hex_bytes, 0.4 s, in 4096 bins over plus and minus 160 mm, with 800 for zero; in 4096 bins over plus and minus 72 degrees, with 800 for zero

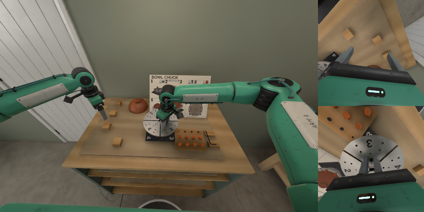R 39 490 397, -1 100 0, -67 0 -74, 16. L -323 417 418, 0 100 -1, -69 0 72, 104. Base. Camera 603, 0 66 75, 100 0 0

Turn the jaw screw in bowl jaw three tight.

7FC80080080080569CDA58008008008008008000D3800800800
